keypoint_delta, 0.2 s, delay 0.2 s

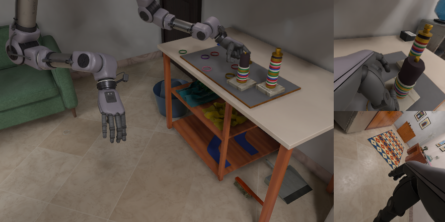R -203 598 714, -19 97 -15, 49 -3 -87, 96, tips 15 -12 123, 26 105 124, 5 106 125, -16 106 122, -40 102 103. L 321 596 1174, 14 75 -65, -95 -8 -29, 27, tips 15 -16 109, 23 -73 108, 5 -44 67, -12 -41 60, -27 -39 55. Base. Camera 1363, -2 59 80, 100 4 0

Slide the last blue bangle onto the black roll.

R501500500499500499499499499t500500500i500500500m500500500r500500500l500500500 L492502585506521523512520538t500503501i500495503m500501505r500501505l500501504 B500500500
